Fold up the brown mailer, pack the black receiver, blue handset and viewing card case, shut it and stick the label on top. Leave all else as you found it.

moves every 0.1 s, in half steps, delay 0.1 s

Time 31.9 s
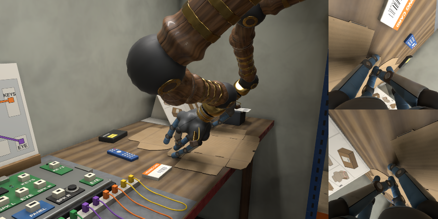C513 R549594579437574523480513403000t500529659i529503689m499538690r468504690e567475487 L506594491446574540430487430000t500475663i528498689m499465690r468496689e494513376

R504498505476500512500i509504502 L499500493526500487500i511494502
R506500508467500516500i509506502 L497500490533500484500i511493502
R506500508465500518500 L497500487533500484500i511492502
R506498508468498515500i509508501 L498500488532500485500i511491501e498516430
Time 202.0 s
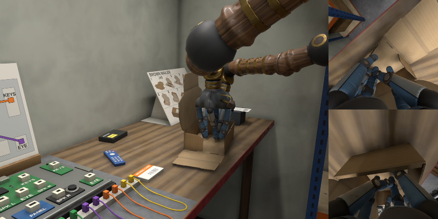C513 R552595543479596480516483403000t500527659i529506689m499540692r468504690e626505474 L546586509506599509464511407000t500472660i531495689m499463690r468496689e522504401

Rt500502498i515488503 L485498496i500499500
Ri519487503 L471488491502500504500
Rt500501499 L466456485504500508500i499500500
Rt500501498i525487503 L471432473504500511500i500501500
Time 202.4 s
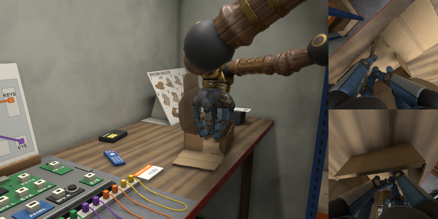C513 R552595543479596479516483403000t500527659i529506689m499540692r468504690e626505474 L542584508504599510464511408000t500472660i531494689m499463690r468496690e521504400

Ri523487503 L476436448503500513500i501501501e462482455
Ri521487503 L482458425500500513500e465492439
Rt500501499i521487503 L485486409497498510500e474508426
Rt500502499i522487503 L488508402497498510500e481516419
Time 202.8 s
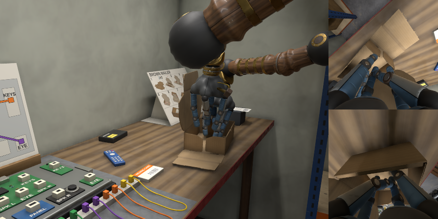C513 R552595543479596480516483403000t500526659i530506690m499540692r468504690e626505474 L536572495495599512463510408000t500472660i532495690m499463690r468496689e513501388

L489516397497500510500e486516418
Ri523487503 L489516397495500509500e488512417
L489514397495500509500e491508417
Ri523486503 L491512411496500507500e492504428
